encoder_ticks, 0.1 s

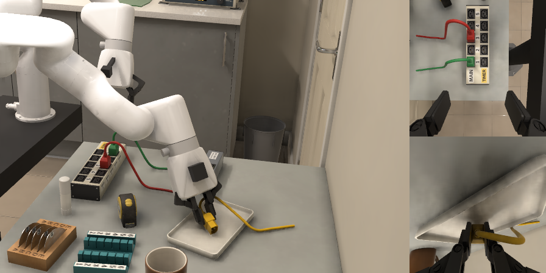R joints 66 72 -57 84 45 36 -120, 707 -94 43, 41 -25 -87, 75 64 17, 21. L joints 67 -36 -60 158 -14 36 -64, 376 200 167, 3 -39 -92, -100 -7 0, 89. Camera 875 -1125 711, -15 90 -41, 98 19 5
2804,2867,1399,3004,2560,2463,687,21,2811,1643,1370,3848,1891,2458,1319,89

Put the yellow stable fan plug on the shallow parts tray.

2804,2867,1399,3004,2560,2463,687,42,2811,1643,1370,3848,1891,2458,1319,89
